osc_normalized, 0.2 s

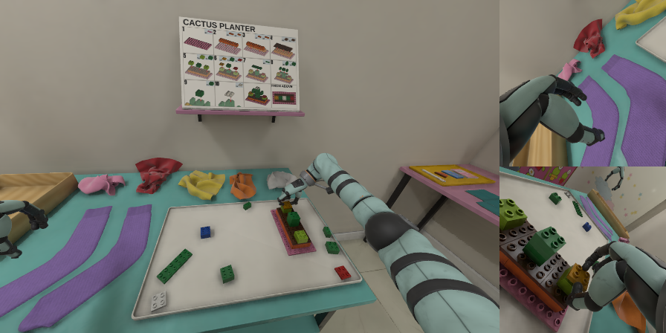R 628 -303 58, 0 16 -99, 0 99 16, 14, tips 15 22 90, 15 58 92, 5 38 52. L 523 335 186, 0 0 -100, -100 -8 0, 53, tips 13 -6 104, 18 -72 106, 3 -72 105. Base. Head -15 18. Camera 209 -24 503, 83 -24 -51, -25 -97 6

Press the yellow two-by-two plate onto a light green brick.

[-0.004, -0.005, -0.001, 0.000, 0.000, 0.000, 1.00, 0.000, 0.000, 0.000, 0.000, 0.000, 0.000, 0.000, 0.000, 0.000, -0.003, 0.000, 0.002, 0.000, 0.000, 0.000, -0.32, 0.000, 0.000, 0.000, 0.000, 0.000, 0.000, 0.000, 0.000, 0.000, 0.000, 0.000, 0.000, 0.000, 0.000]
